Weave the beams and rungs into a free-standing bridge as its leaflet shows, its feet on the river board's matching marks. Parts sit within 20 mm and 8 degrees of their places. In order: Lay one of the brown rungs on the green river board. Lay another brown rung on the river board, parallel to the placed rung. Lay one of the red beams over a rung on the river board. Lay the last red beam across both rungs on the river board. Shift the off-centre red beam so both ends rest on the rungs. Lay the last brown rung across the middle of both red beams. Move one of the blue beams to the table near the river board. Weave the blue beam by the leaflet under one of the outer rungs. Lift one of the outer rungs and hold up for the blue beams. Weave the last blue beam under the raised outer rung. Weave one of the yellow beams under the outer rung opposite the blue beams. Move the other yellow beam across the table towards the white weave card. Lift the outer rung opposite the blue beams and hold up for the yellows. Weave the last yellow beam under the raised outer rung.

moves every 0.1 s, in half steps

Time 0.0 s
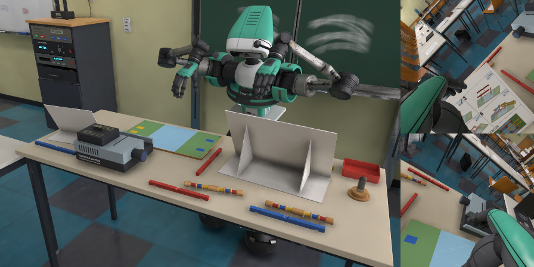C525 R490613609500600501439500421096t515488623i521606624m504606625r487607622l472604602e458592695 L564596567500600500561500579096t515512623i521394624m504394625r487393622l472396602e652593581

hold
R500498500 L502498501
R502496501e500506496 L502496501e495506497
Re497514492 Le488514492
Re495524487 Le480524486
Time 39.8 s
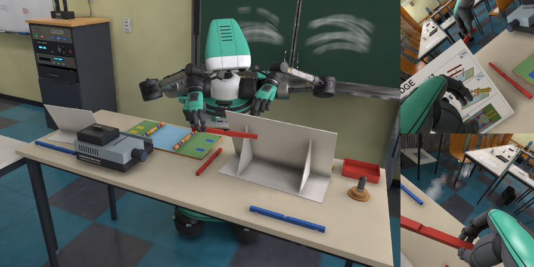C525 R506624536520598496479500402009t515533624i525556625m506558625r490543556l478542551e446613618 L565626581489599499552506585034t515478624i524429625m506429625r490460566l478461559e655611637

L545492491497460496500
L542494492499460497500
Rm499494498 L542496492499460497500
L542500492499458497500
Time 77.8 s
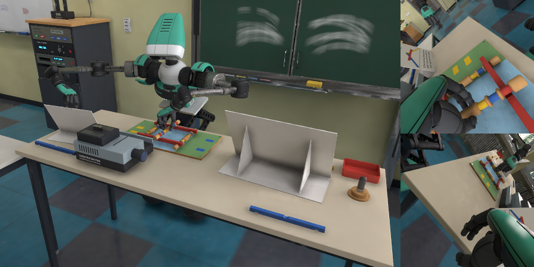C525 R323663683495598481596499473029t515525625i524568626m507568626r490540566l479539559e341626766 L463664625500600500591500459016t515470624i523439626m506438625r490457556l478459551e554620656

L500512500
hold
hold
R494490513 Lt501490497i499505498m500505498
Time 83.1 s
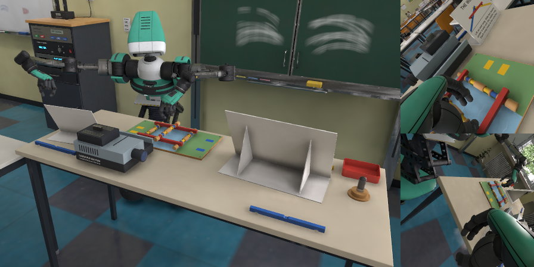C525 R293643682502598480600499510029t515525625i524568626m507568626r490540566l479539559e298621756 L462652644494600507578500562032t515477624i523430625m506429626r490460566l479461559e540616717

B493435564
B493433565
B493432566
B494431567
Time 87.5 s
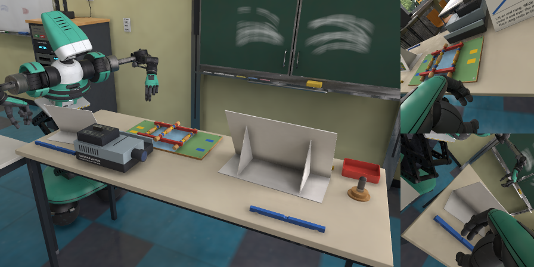C525 R309643581519598492542500591029t515525625i524568626m507568626r490540566l479539559e247621623 L427653708491600499486500599032t515477624i523430625m506429626r490460566l479461559e404616812

R530518508
R551532514
R567544518
R577552520
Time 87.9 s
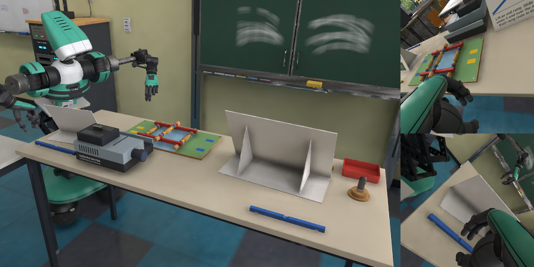C525 R318649583518598492542500591029t515525625i524568626m507568626r490540566l479539559e250622623 L427653708491600499486500599032t515477624i523430625m506429626r490460566l479461559e404616812

R579552521
R577550520
R573546520
R557538515
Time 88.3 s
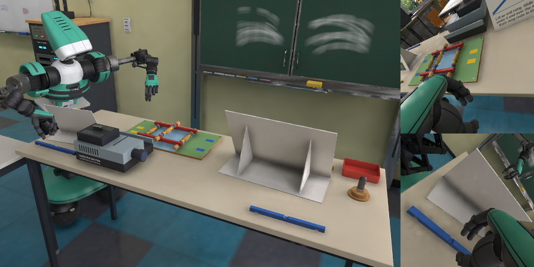C525 R333659587518598492542500591029t515525625i524568626m507568626r490540566l479539559e257625621 L427653708491600499486500599032t515477624i523430625m506429626r490460566l479461559e404616812

R539526511
R518512504
R505502503
hold
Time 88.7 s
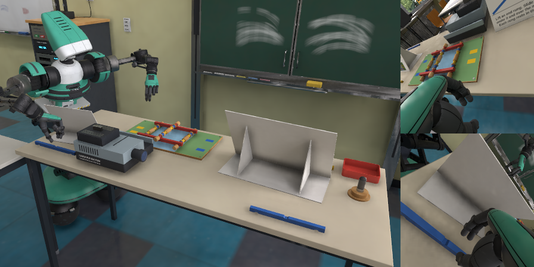C525 R338663589519598492542500591029t515525625i524568626m507568626r490540566l479539559e260626620 L427652708491600499486500599032t515477624i523430625m506429626r490460566l479461559e404616812

hold
R504516500e500498500
R506534501
R508548502
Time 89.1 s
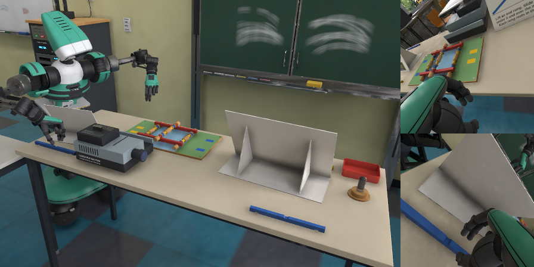C525 R339667589519598492542500591029t515525625i524568626m507568626r490540566l479539559e260626620 L427653708491600499486500599032t515477624i523430625m506429626r490460566l479461559e404616812

R505550503
R504544502
R500532500
R500518500
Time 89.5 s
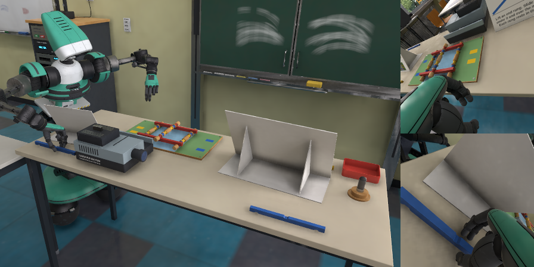C525 R340675589519598492542499591029t515525625i524568626m507568626r490540566l479539559e260629620 L427652708491600499486500599032t515477624i523430625m506429626r490460566l479461559e404616812

hold
hold
hold
R498502499t500507500i500494500m500494500 L514490507500496500500
R498500499 L531480518501490498500
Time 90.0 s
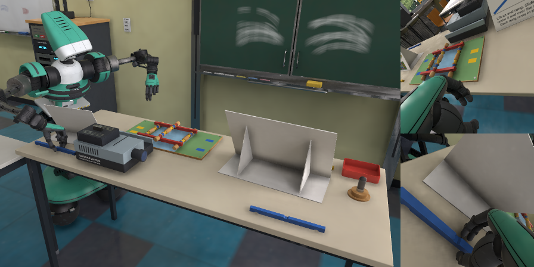C525 R340675589519598492542499591022t515528625i524566626m507565626r490540566l479539559e260630621 L429651709491600499484500599032t515477624i523430625m506429626r490460566l479461559e404616812

Rt500506500i500493500m500494500 L556466530501482498500
Rt500506499i500493499m500494499 L573458538502476496500
Rt500506500i500493500m500494500 L581450544500472496500
Rt500505500i500494500m500494500 L582450547502472496500
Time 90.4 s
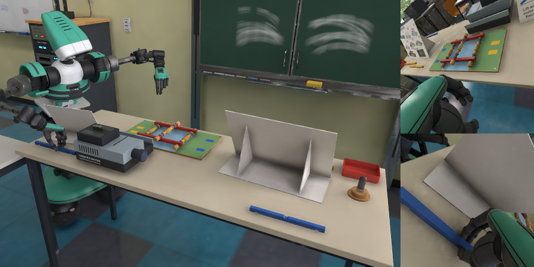C525 R340675589519598492542499591011t515533625i524559626m507559626r490540566l479539559e260629621 L443643716494600498468500595032t515477624i523430625m506429626r490460566l479461559e403615813

Rt500505498i499498499m499498499 L582450547502472496500e496484500
Rt501513495i498495497m499496497r500500498l500500498 L577454543502474496500
Rt502521492i498492496m499493495r500500497 L562462533502480496500
R500498500i498491496m499491495r500500497l501500497 L544476524501486498500
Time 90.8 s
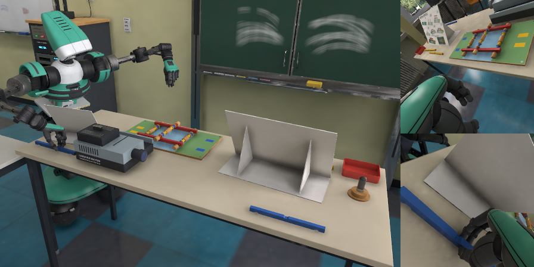C525 R340675589519598492542500591009t515535624i524559625m506559625r490540564l479539557e260629621 L457635724495600498453500588032t515477624i523430625m506429626r490460566l479461559e403612813

R500482500i498489497m499490496r500500497 L523488512501492498500
R500460500r500500497l501501498 L509494504
R496432498500506500500i499490496m500491496r500500497l500500498
R491412496500514500500t502514495i499493497m500494497r500500497l500500498
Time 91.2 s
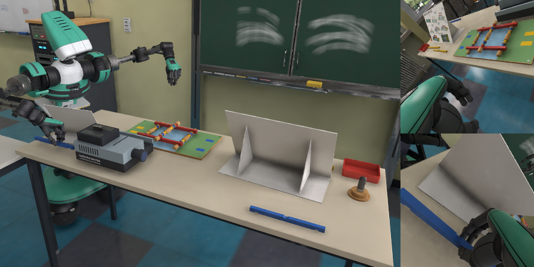C525 R339666588519598491545500589009t515534624i524558625m506558625r490540560l479540554e260628620 L460634725496600498451500587032t515477624i523430625m506429626r490460566l479461559e403612812

R484402492500524500500l500500498e479468503
R481398488500532500500m500494497r500501497l500501498e476464504
R482396487500536500500t501514496l500501498
R487396487502536501500
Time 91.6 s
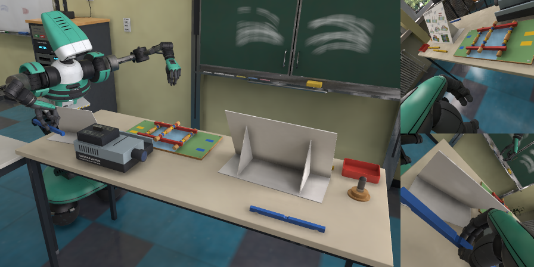C525 R336645586516598487563500578009t515534624i523558625m506559625r490541557l479541552e256621621 L459634725496600498451500587032t515477624i523430625m506429626r490460566l479461559e403612812

R495398487502534501500r500501499l500501499
R504398488500534500500
R508400497500534500500
R509404509498534499500r499502499
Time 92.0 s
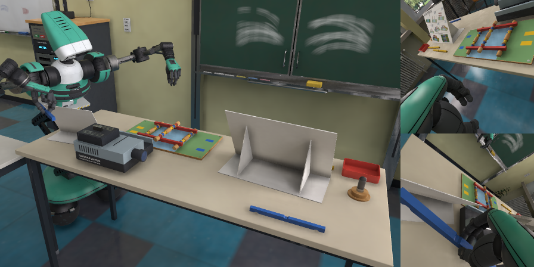C525 R337625584512598484580500560009t515534624i523558625m506559625r490542556l478542551e257616622 L460634725496600498451500587032t515477624i523430625m506429626r490460566l479461559e403612812

R509426518498528499500
R509450518498518499500e496482503
R507478512500508500500e499488502
Re500494500
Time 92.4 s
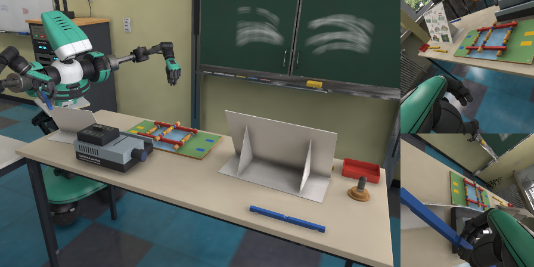C525 R338617587511598482586500551009t515534624i523558625m506559625r490543556l478542551e257612622 L460634725496600498451500587032t515477624i523430625m506429626r490460566l479461559e403612812

hold
R500500500500500500500
hold
B500503499
B501510495
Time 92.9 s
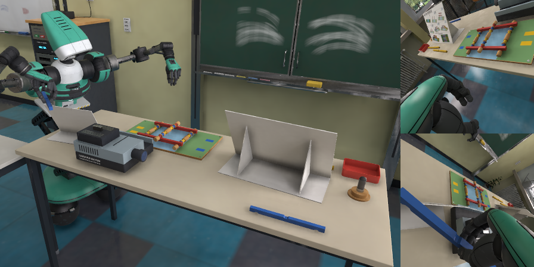C525 R338617587511598482586500551009t515534624i523558625m506559625r490543556l478542551e258612622 L460634725496600498451500587032t515477624i523430625m506429626r490460566l479461559e403612812

B501522488
B502534481
R504496506 B503546476
B504555472
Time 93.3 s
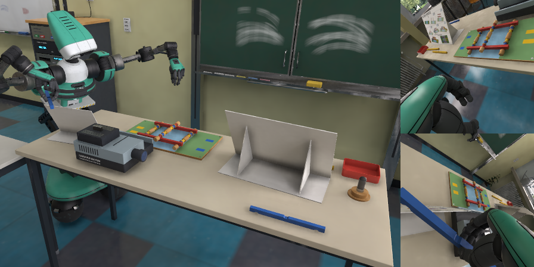C525 R339617593510598482588500547009t515534624i523558625m506559625r490543556l478542551e260612633 L466633726496600498455500589032t515477624i523430625m506429626r490460566l479461559e414612815

B504562467
B505566464
B506569462
B505570463
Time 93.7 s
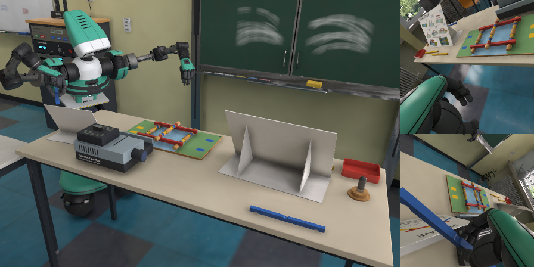C525 R342617608508598481592500538009t515534624i523558625m506559625r490543556l478542551e267612654 L482633727496600498464500593032t515477624i523430625m506429626r490460566l479461559e438612821

B505569464
B505564466
B504558469
B503549474
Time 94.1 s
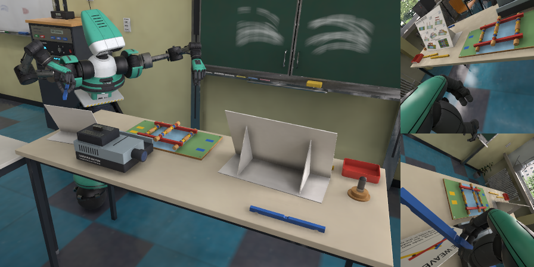C525 R347616621506598480596500529009t515534624i523558625m506559625r490543556l478542551e276612675 L497634727496600499473500596032t515477624i523430625m506429626r490460566l479461559e462612824

B502539479
B502527485
B501515492
hold
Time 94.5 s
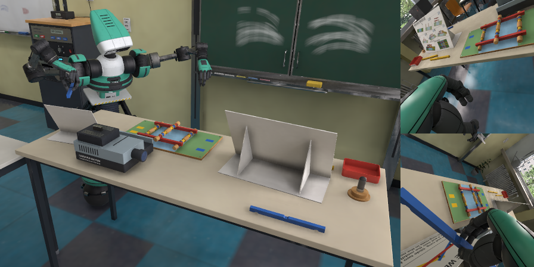C525 R349616628505598480597500525009t515534624i523558625m506559625r490543556l478542551e281612684 L504634726495600499478500597032t515477624i523430625m506429626r490460566l479461559e474612825

B501503499
B503506497
B506510495
B508513494
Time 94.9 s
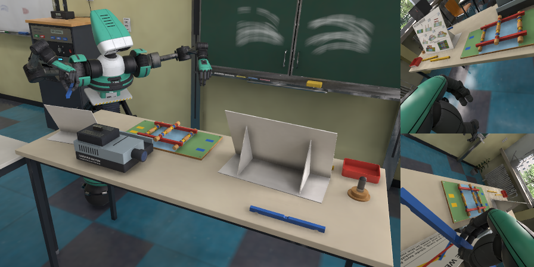C525 R349617627505598480597500524009t515534624i523558625m506559625r490543556l478542551e283612685 L505633725496600499478500598032t515477624i523430625m506429626r490460566l479461559e477612824

B510516492
B512519490
B514522488
B515526486
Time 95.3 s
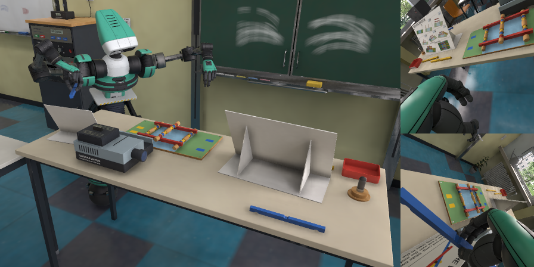C525 R354617628505598480598500521009t515534624i523558625m506559625r490543556l478542551e288612687 L512633721496600499481500598032t515477624i523430625m506429626r490460566l479461559e486612821

B517529484
B519532483
B521535482
B523538480
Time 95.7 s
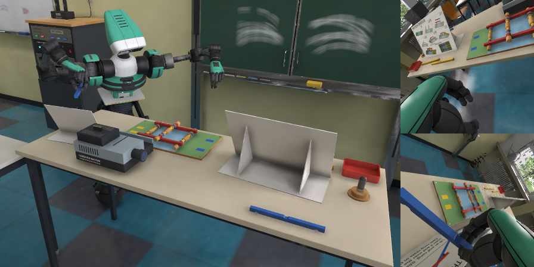C525 R360617628504598480599500517009t515534624i523558625m506559625r490543556l478542551e298612690 L523634714496600499486500599032t515477624i523430625m506429626r490460566l479461559e501612815

B525541478
B527543477
B528546476
B530548475
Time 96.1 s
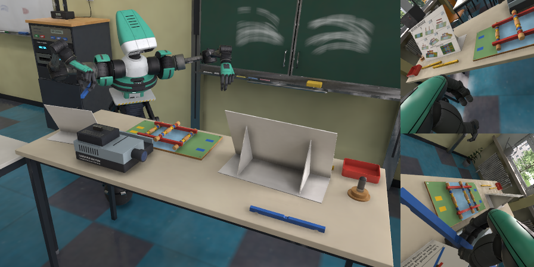C525 R369617628502598479599500510009t515534624i523558625m506559625r490543556l478542551e311612694 L537634703496600500492500600032t515477624i523430625m506429626r490460566l479461559e522612806

Rt500514495m500494498 B531551473
B533553472
B534555470
B535557470
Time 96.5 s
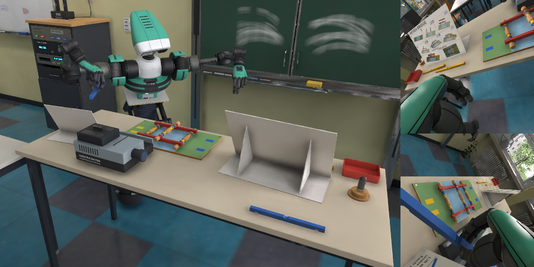C525 R381617627501598479600500503009t514535624i523558625m507559626r490543556l478542551e327612697 L554634689496600500500500600032t515477624i523430625m506429626r490460566l479461559e547612793

B536559469
B538561468
B539562466
B540564466
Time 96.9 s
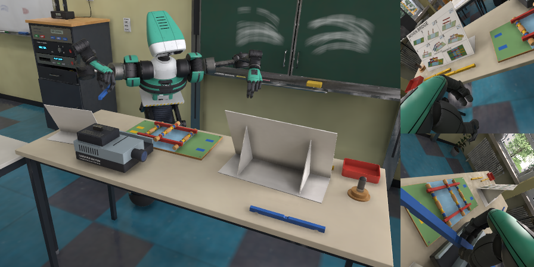C525 R394617625499598479600500494009t514535624i523558625m507559626r490543556l478542551e347612700 L572634672496600500509500600032t515477624i523430625m506429626r490460566l479461559e574612775

B540565466
B541566465
B542567464
B543568463
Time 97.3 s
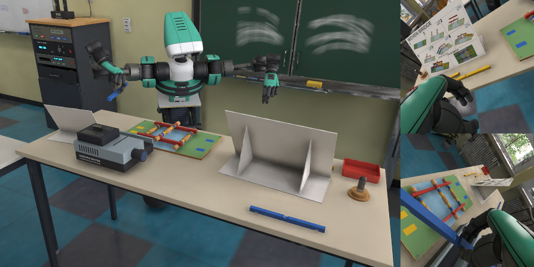C525 R407617622497598479599500484009t514535624i523558625m507559626r490543556l478542551e368612701 L589634651496600501518500598032t515477624i523430625m506429626r490460566l479461559e601612753

B543569463
B544570463
B544570463
B544570463
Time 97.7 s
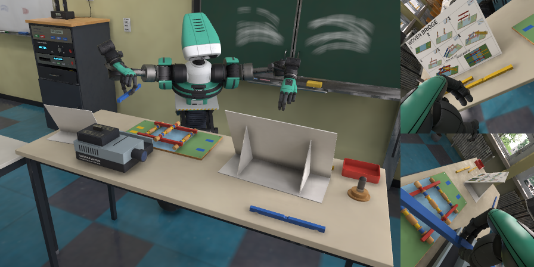C525 R421617617495598480597500474009t514535624i523558625m507559626r490543556l478542551e390612699 L605634626496600501528500596032t515477624i523430625m506429626r490460566l479461559e628612727

B544570463
Rt502513496m499493497 B544571462
B544570462
B544570463
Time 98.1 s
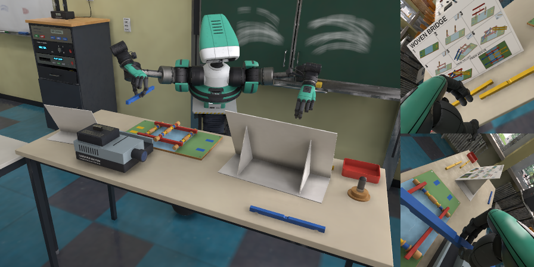C525 R435617610493598481593500464009t515534624i523558625m506559626r490543556l478542551e413612696 L619634600496600502538500592032t515477624i523430625m506429626r490460566l479461559e652612699

B544569463
B543569463
B543568464
B542567465
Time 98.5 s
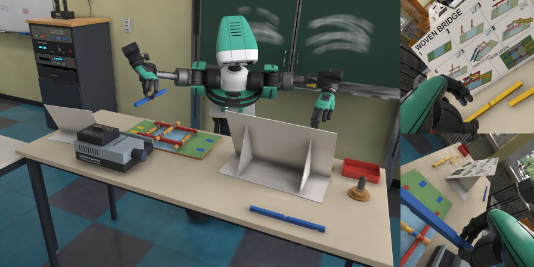C525 R448617602491598482589500454009t515534624i523558625m506559625r490543556l478542551e434612689 L629634574496600502548500588032t515477624i523430625m506429626r490460566l479461559e672612668

B541566465
B540565465
B540564466
B539562467
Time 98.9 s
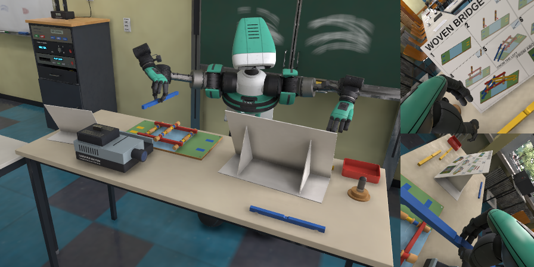C525 R459617594489598482584500446009t515534624i523558625m506559625r490543556l478542551e454612682 L637634548496600502556500583032t515477624i523430625m506429626r490460566l479461559e689612637

B537560468
B536558469
B535556470
B534555471
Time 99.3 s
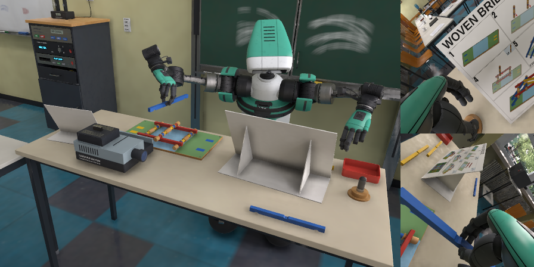C525 R468617585487598484579500439009t515534624i523558625m506559625r490543556l478542551e471612673 L641634523497600503563500578032t515477624i523430625m506429626r490460566l479461559e701612608

B532553472
B531550474
B529547475
B527545476
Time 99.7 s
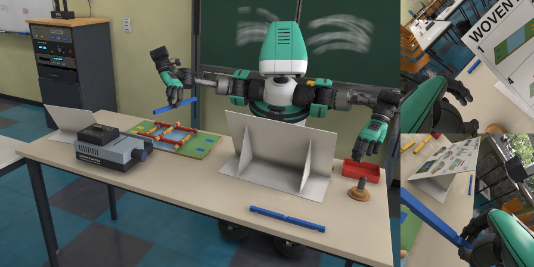C525 R476617577486598485574500433009t515534624i523558625m506559625r490543556l478542551e485612664 L644634502497600503569500573032t515477624i523430625m506429626r490460566l479461559e709612583

B526543477
B524540479
B523537481
B520534482
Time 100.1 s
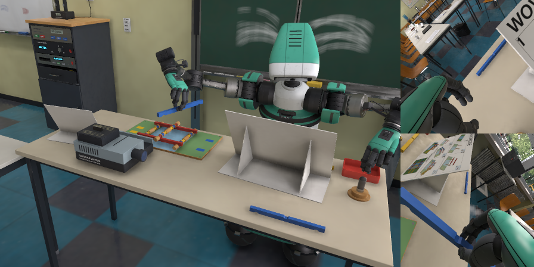C525 R481617570485598486570500429009t515534624i523558625m506559625r490543556l478542551e496612657 L644634486497600503573500568032t515477624i523430625m506429626r490460566l479461559e715612562

B519531483
B517528485
B515525487
B513522489
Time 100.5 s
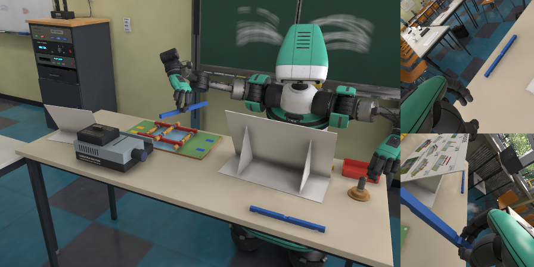C525 R484617565485598486567500426009t515534624i523558625m506559625r490543556l478542551e503612651 L644634474497600503576500565032t515477624i523430625m506429626r490460566l479461559e718612547

B511519490
B509516492
B507512493
B505509495
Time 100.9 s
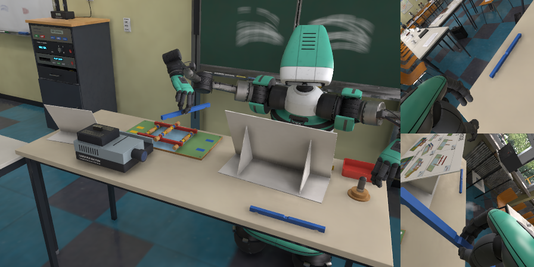C525 R486617562484598487565500424009t515534624i523558625m506559625r490543556l478542551e507612648 L644634467497600503577500563032t515477624i523430625m506429626r490460566l479461559e719612538

B503505497
hold
Rm500492496
hold
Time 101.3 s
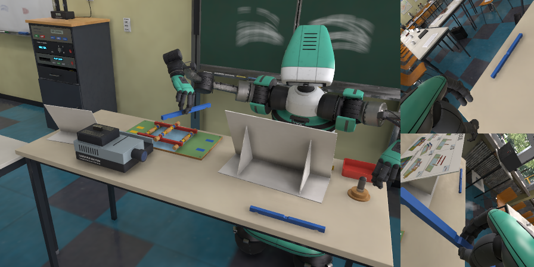C525 R487617562484598487565500424009t515534624i523558625m506559625r490543556l478542551e508612647 L643634466497600503578500563032t515477624i523430625m506429626r490460566l479461559e719612536

hold
hold
R495514491500506500500 L484506497502498501500t500498500i500502500m500502499
R490532479500512500500 L465514494504494502500t500495499i500501500m500503499
